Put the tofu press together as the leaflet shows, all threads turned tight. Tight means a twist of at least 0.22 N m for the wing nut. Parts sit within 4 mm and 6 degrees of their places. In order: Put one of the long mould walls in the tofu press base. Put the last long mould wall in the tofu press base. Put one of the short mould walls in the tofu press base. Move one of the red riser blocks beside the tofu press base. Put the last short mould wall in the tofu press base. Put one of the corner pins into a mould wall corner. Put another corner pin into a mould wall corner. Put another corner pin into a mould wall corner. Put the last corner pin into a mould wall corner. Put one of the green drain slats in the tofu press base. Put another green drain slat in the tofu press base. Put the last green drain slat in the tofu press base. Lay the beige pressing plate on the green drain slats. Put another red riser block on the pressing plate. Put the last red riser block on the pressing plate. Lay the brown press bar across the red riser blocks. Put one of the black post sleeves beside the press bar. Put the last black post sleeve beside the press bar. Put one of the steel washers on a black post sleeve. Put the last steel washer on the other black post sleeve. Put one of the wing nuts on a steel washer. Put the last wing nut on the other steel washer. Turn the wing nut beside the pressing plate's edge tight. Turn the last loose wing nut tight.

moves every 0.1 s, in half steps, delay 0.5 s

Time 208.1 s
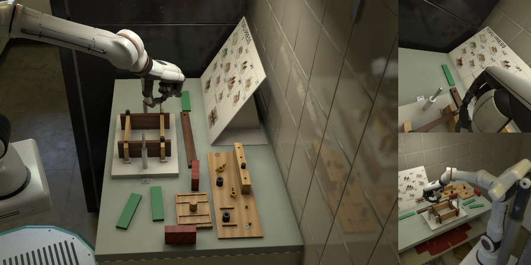C538 R478704548504600503571495571000t524550654i526580657m509564589r485560580l469559573e358614498

R502510498
R500508498
R500506498
R498506498
hold
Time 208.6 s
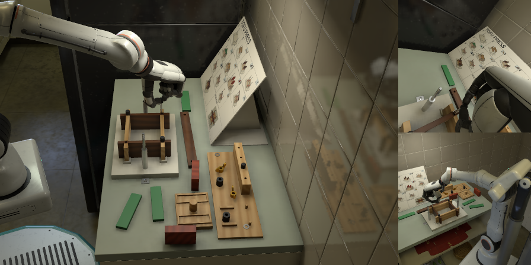C538 R479704548504600504571494570000t524550654i526580657m509564589r485560580l469559573e359614498

hold
R500498500
hold
hold
hold
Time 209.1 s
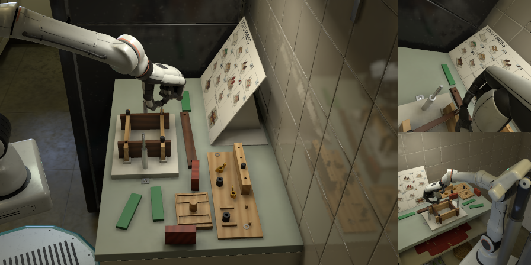C538 R479707548505600505571493570000t524550654i526580657m509564589r485560580l469559573e359614498

hold
R500500496
hold
hold
hold
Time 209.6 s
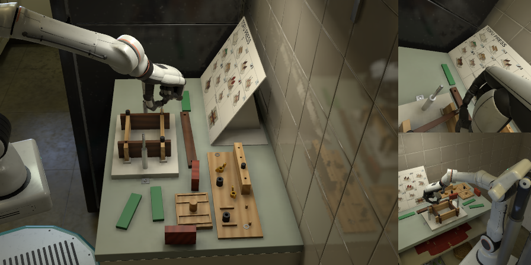C538 R479707548505600505571493570000t524550654i526580657m509564589r485560580l469559573e359614498

R500508500
R500518500
R498524498
R498524498
R498520498
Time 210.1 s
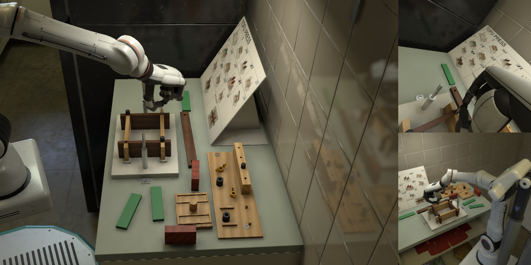C538 R479707547505600505571493570000t524550654i526580657m509564589r485560580l469559573e360614498

R498516500
R500512500
R500510498
R500508498
R498506500
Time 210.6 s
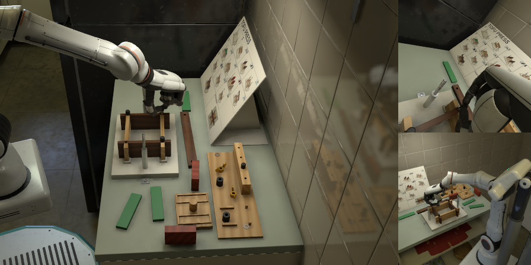C538 R479712547505600505571494570000t524550654i526580657m509564589r485560580l469559573e361614498

hold
Rt502505498r500501499
hold
hold
Rt500503499i500497499
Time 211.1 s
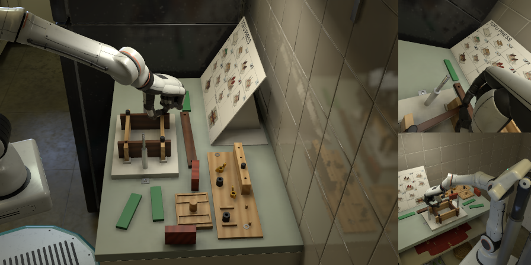C538 R480716547505600505571493570000t524550654i526580657m509564589r485560580l469559573e363614499

Rt499500500i500499500r500499500
Rt499499500i500501500
Rt500498500i500502500
Rt500498500i500503500
Rt500497500i499503500r500501500
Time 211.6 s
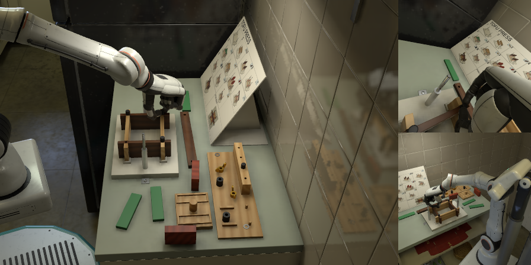C538 R479716547505600505571493570001t525550654i526580657m509564589r486561579l469559572e363614499

Rt500495500i499507500m500499506r500500504l501498504
Rt500495500i499508500m500499508r500499505l500498504
Rt500495501i500504500m500500508r500496506l501497508
Rt500497501i500500499m500500508r500498508l500499505
Ri500498500m500499507l500500504
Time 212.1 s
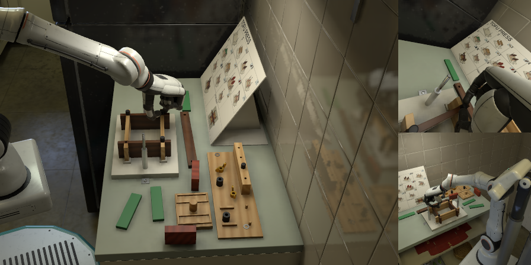C538 R479716547505600505571493570004t525548654i526582657m509564589r486560580l469559572e363614499

Rm500498505r500501505l501500502
Rm500500503r500500503l501500502
Rl501500502
Rl500500502
R500488498t500502501r500500501l500499502
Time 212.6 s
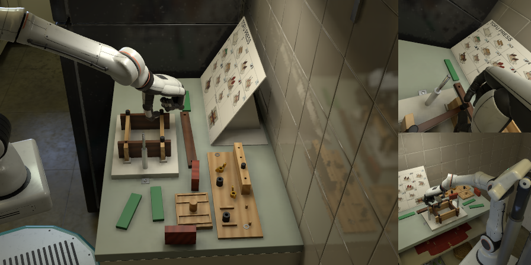C538 R479716547505600505571493570012t525543654i525589656m509563601r486557589l469556581e363614499

R502468496
R520464482t500502500
R550482456498498500500
R572502436
R580508430500498500500
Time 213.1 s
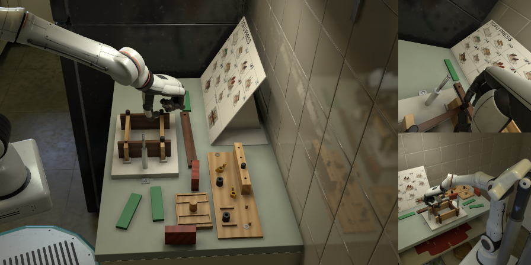C538 R479715547505600504571494570011t525542655i525588657m509562605r486557593l469556584e362614498

R578506430500496500500
R578504430
R580504430500498500500
R578504432500498500500
R578506432498498498500
